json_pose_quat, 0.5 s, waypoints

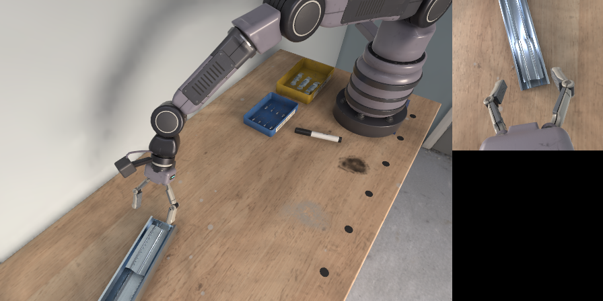R 624 326 104, 32 48 -82, 87 -48 6, 70. Camera 472 597 589, -2 -65 -76, -100 9 -5
{"arm": {"position": [0.624, 0.326, 0.104], "rotation": [0.128, -0.817, -0.492, -0.272], "gripper": 0.070}}

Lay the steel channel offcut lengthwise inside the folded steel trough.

{"arm": {"position": [0.607, 0.316, 0.146], "rotation": [0.077, -0.836, -0.489, -0.236]}}
